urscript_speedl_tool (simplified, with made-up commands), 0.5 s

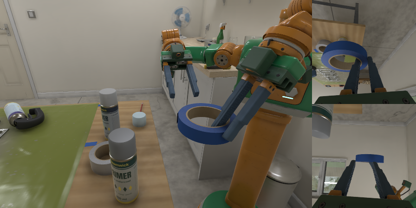R 67 162 390, 9 43 -90, 100 -4 8, 45. L 119 174 255, -51 84 -20, 36 0 -93, 19. Camera 1199, 0 45 89, 100 -1 0

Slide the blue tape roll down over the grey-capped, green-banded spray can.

right: speedl(in_tool([0.085, 0.024, 0.061, -0.02, -0.66, -0.08]), a=5)
right: rq_move(112)
left: speedl(in_tool([0.000, 0.001, 0.000, 0.00, 0.00, 0.00]), a=5)
left: rq_move(255)
